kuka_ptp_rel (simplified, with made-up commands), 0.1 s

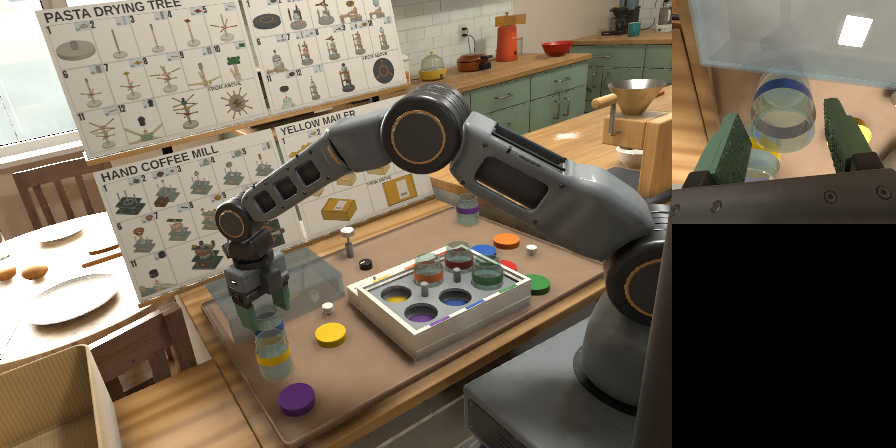R joints -39 50 69 1 60 18, 507 362 79, 0 1 -100, 35 -94 -1, 64. Torso joints 506. Base. Camera -220 528 552, 83 -38 -41, -46 -88 -13

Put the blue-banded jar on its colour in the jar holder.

PTP_REL {A1 -0.16, A2 0.30, A3 -0.42, A4 -0.51, A5 0.43, A6 0.42}
GRIP(44.4)
